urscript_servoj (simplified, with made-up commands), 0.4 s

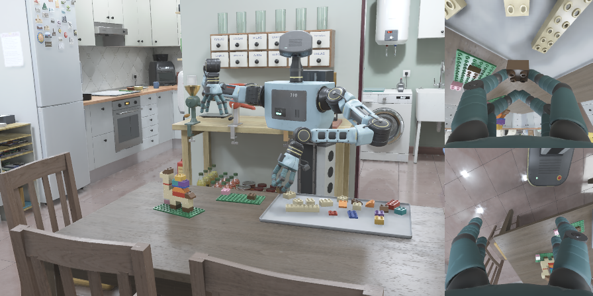R joints 101 89 -65 133 117 -116 -39, 292 -318 334, 0 0 -100, 0 100 0, 112, tips 19 -66 131, 19 66 131, -19 66 131, -19 -66 131. L joints 40 62 -53 118 -122 66 109, 491 206 93, 40 -24 -88, 52 86 1, 24, tips 19 19 130, 19 -22 132, -19 -4 126, -19 5 126. Torso joints 656. Camera 1879 1183 609, -72 -66 -21, -67 74 -2
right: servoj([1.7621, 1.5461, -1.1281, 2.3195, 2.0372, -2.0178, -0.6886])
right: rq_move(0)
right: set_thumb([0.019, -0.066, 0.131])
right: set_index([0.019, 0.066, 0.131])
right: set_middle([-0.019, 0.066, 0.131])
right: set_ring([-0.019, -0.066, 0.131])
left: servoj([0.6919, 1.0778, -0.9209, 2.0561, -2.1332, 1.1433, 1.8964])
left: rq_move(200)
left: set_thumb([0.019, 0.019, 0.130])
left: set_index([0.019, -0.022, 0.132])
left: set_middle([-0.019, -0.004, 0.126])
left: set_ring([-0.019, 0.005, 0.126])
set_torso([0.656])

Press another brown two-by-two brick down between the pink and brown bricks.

right: servoj([1.7638, 1.5452, -1.1266, 2.3172, 2.0399, -2.0199, -0.6885])
left: servoj([0.8386, 0.7005, -1.0733, 1.8954, -2.1778, 1.2272, 1.7450])
left: rq_move(233)
left: set_thumb([0.019, -0.012, 0.115])
left: set_index([0.019, 0.025, 0.100])
left: set_middle([-0.019, 0.022, 0.105])
left: set_ring([-0.019, -0.022, 0.106])
set_torso([0.655])
